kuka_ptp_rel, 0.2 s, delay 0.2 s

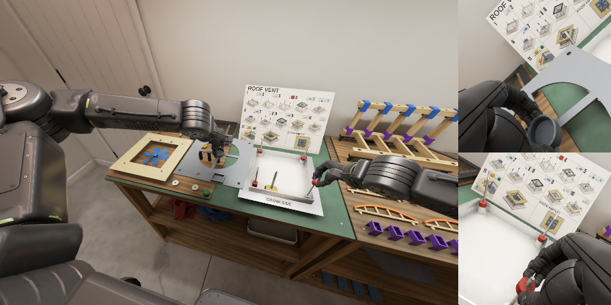R joints 102 63 -108 125 56 -53 79, 500 -176 138, 2 26 -97, 100 1 3, 12, tips 12 25 105, 19 50 105, 6 49 105, -9 36 47, -18 35 42. L joints 115 51 -112 122 65 -69 78, 505 162 186, 0 0 -100, -100 0 0, 30, tips 13 -17 104, 20 -61 105, 5 -59 105, -9 -36 47, -18 -35 43. Torso joints 727. Base. Camera 134 22 543, 71 19 -68, 26 -97 0

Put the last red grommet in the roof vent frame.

R: PTP_REL {A1 -3.01, A2 -0.47, A3 -0.29, A4 -0.96, A5 -3.69, A6 1.33, A7 1.67}
R: GRIP(0.0)
L: GRIP(15.9)
